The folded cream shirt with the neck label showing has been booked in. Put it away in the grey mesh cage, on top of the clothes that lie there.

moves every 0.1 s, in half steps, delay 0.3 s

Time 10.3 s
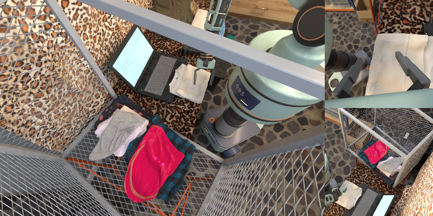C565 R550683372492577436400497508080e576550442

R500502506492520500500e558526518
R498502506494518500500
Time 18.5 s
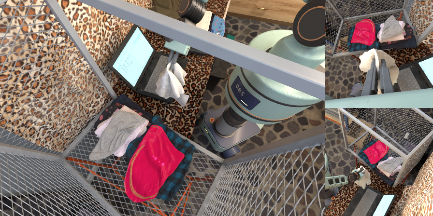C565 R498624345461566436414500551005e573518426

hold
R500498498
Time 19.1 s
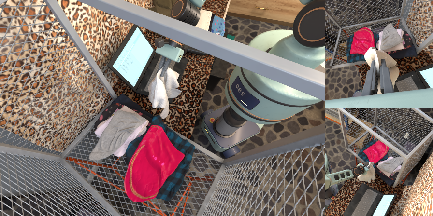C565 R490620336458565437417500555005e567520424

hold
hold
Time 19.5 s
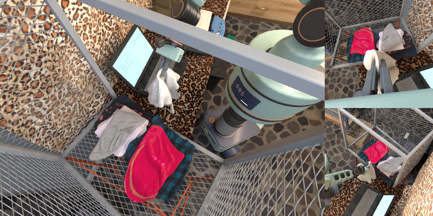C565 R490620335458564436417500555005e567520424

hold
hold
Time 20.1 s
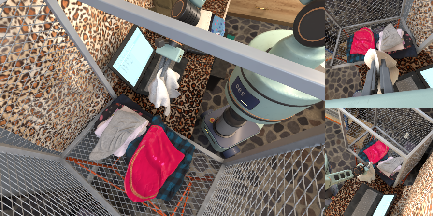C565 R490620335458564436417500555005e567520424

hold
hold
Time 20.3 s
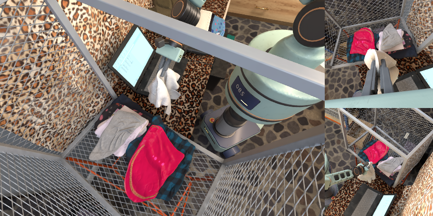C565 R490620335458564436417500555005e567520424

hold
hold
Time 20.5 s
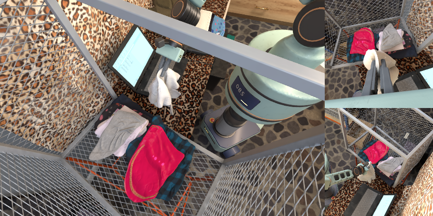C565 R490620335458564436417500555005e567520424

hold
hold
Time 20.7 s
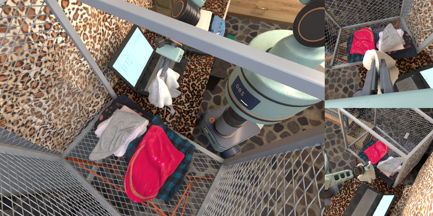C565 R490620335458564436417500555005e567520424

hold
hold
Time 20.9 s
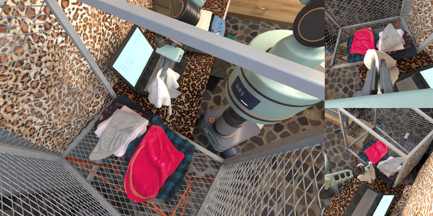C565 R490620335458564436417500555005e567520424

hold
hold
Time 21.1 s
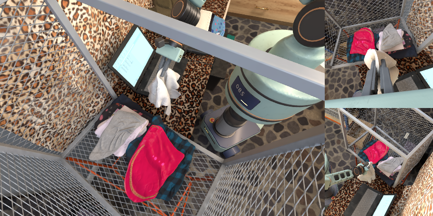C565 R490620335458564436417500555005e567520424

hold
hold
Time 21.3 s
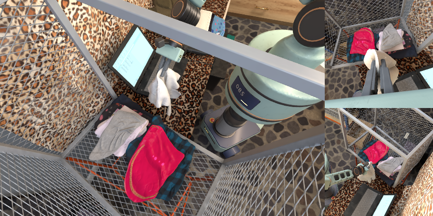C565 R490620335458564436417500555005e567520424

hold
hold
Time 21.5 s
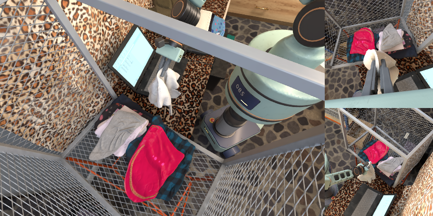C565 R490620335458564436417500555005e567520424

hold
hold
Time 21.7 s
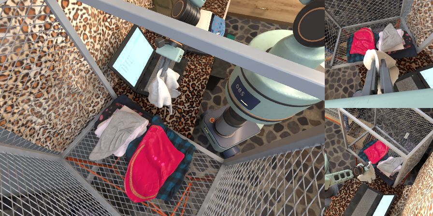C565 R490620335458564436417500555005e567520424

hold
R486492480
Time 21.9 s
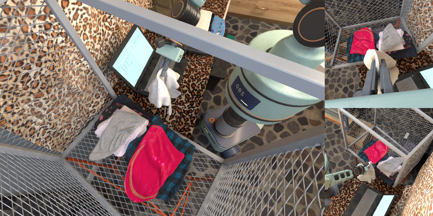C565 R490620335458564436417500555005e567520424

R468484458498500502500
R452476434496500502500
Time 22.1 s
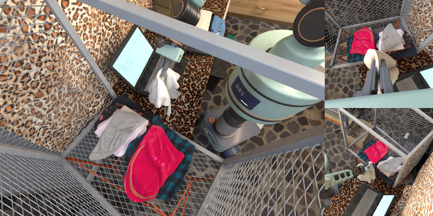C565 R490620335458564436417500555005e567520424

R442474422496500502500
R436472412496500502500
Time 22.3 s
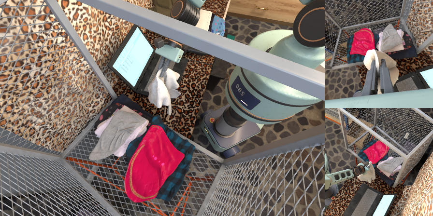C565 R489619334457564436417500555005e567520424

R432474404496500504500
R432480402
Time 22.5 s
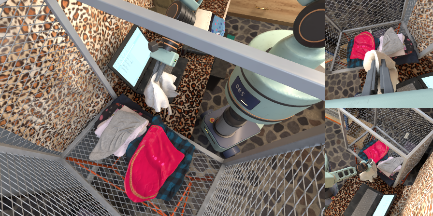C565 R484617327457563435417500555005e562521421

R432486404
R432492402498500502500
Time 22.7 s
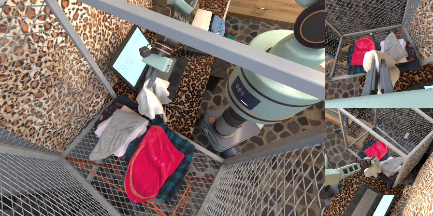C565 R478615318457562434417500555005e555521416

R432498400
R434504402
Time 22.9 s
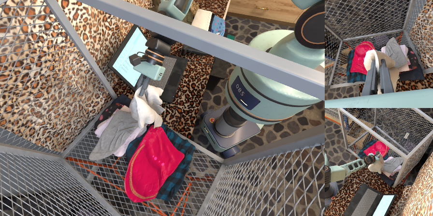C565 R472613309456561434417500555005e548522410

R442510402
R468528408502502500500
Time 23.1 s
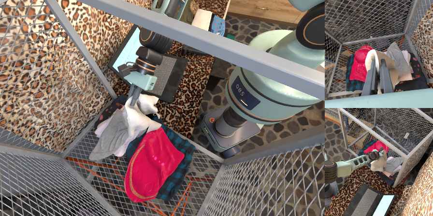C565 R465613299456561433416500555005e541522402

R498546422
R528560442502500498500
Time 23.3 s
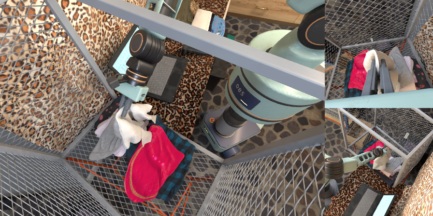C565 R459613290456560433416500555005e535524394

R544562456502500498500e470582510
R554562462e476580512
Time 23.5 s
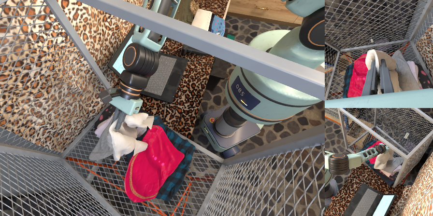C565 R456615283456561433416500555005e530526386

R556562464502500500500e478582510
R554562466502500500500e480578506
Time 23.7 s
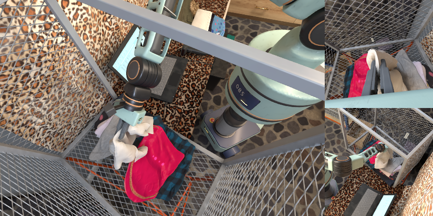C565 R458621277457561434417500555005e526534385

R554560466502500498500e480578496
R556558466504500498500e482574492
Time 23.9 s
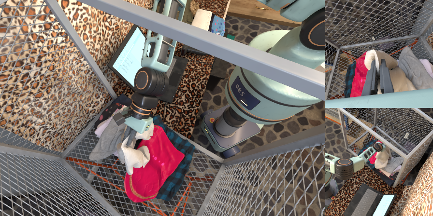C565 R464628272457562435417500555005e523541386

R556556466504500498500e484570488
R554556464504500498500
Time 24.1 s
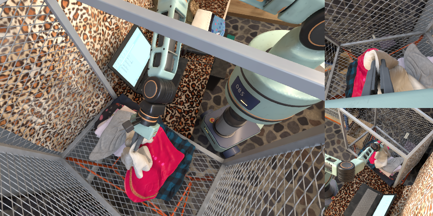C565 R469634269457563435417500555005e521549386

R552558466
R550560468502500498500
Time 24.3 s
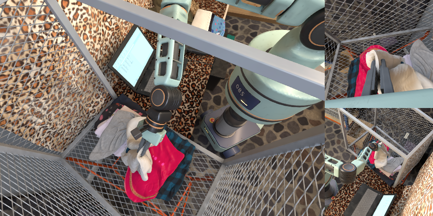C565 R475640266458564436417500555005e519556386

R546562472502500498500
R542562472504500498500
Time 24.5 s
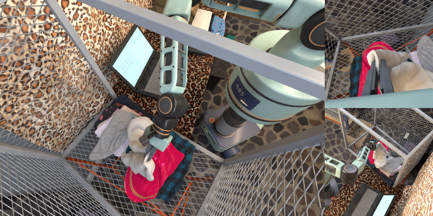C565 R480645262458565437417500555005e518562384

R540562474
R536562478502500498500
